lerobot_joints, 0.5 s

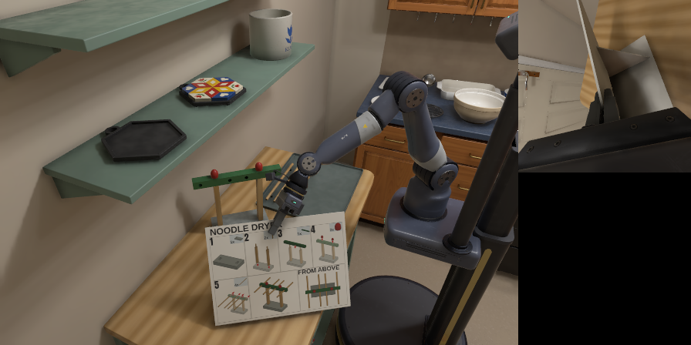R joints -42 37 82 -135 -27 -17, 464 468 1098, 24 66 -71, 49 -72 -50, 3. Torso joints 582. Base. Camera 142 1182 1865, 37 -73 -58, -90 -44 -2
{"j1.pos": -42.4, "j2.pos": 36.7, "j3.pos": 82.2, "j4.pos": -134.7, "j5.pos": -27.2, "j6.pos": -17.3, "grip.pos": 3, "t1.pos": 582.0, "forward.pos": 0.0, "left.pos": 0.0, "turn_left.pos": 0.0}

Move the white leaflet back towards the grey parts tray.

{"j1.pos": -40.6, "j2.pos": 37.0, "j3.pos": 80.9, "j4.pos": -130.4, "j5.pos": -33.0, "j6.pos": -25.7, "grip.pos": 0, "t1.pos": 582.1, "forward.pos": 0.0, "left.pos": 0.1, "turn_left.pos": 0.0}
